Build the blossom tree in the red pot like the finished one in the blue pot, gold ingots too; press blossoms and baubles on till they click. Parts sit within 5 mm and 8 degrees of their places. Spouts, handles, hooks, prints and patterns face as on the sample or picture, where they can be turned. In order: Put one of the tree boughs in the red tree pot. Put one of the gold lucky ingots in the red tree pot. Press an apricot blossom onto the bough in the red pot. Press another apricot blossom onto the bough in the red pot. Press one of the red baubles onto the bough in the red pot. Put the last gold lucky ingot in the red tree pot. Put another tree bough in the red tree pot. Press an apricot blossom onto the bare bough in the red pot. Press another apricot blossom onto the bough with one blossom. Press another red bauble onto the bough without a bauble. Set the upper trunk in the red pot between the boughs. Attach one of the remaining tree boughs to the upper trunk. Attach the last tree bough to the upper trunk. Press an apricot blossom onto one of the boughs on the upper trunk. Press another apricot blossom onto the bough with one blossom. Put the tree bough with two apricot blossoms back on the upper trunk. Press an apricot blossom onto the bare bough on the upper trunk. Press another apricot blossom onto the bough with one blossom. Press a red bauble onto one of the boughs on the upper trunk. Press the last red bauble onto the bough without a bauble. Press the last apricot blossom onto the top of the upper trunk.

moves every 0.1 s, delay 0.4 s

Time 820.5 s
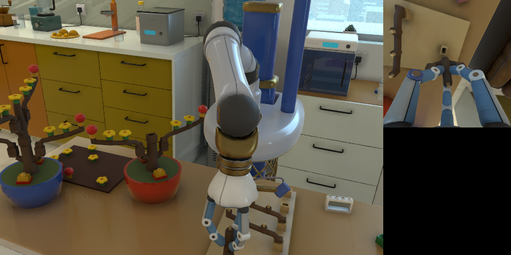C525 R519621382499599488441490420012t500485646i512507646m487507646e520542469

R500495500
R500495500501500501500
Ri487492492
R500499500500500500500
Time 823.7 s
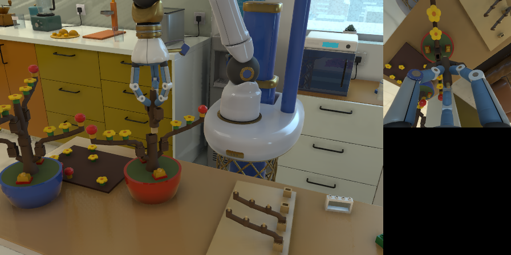C525 R476576454505599489494489401012t500486646i511506646m487507646e515501529

R500500500i487492492m513491492
hold
Rt500511494i488492493
hold
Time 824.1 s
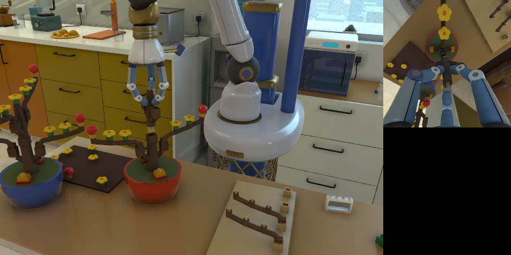C525 R475577457505599490495490401012t500485646i512506646m487507646e516501531

hold
R500502500502499500500
R500504499504499500500
R500505499503499500500t500512494m514491492
R500506500
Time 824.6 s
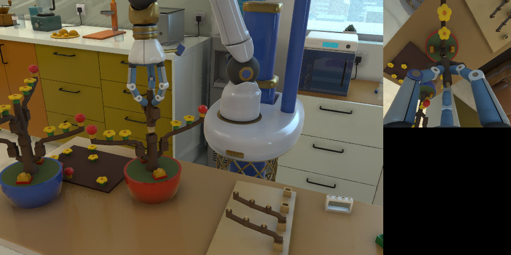C525 R475577457505599490495490401012t500485646i512506646m487507646e516501531

R501507500
R501508500
R500508500
R500508500
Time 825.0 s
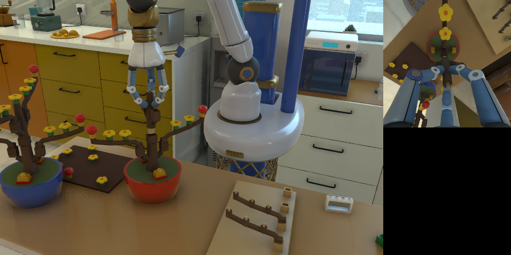C525 R475579457505600494497494400012t500485646i512506646m487507646e514502530

R500509500
R500510500
R500509500
R500510500t500514493i485490491m516490490
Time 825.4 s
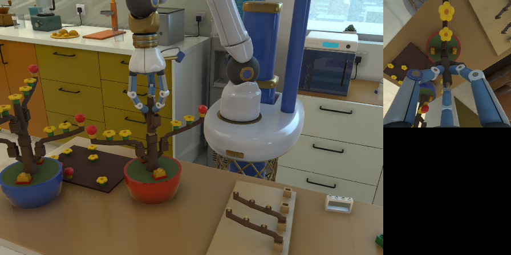C525 R475582457505600494497494400012t500485646i512506646m487507646e513502529

R499510500t500516492i480489487m520489487
Rt500519490i476487483m523487484
R500506500t500519489i475486482m524486483
R500502500t500520489i475485481m525485482
